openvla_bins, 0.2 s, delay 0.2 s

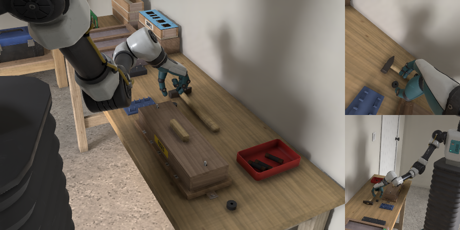R 0 -80 1284, -2 83 55, 90 -23 38, 36, tips 15 22 124, 24 72 125, 6 72 125, -10 40 66, -22 39 60. Base. Camera 1504, 1 -83 -55

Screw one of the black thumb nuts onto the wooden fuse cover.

128 128 128 128 128 128 96 128 128 128 128 128 128 128 128 128 128 128 128 128 128 128 128 128 128
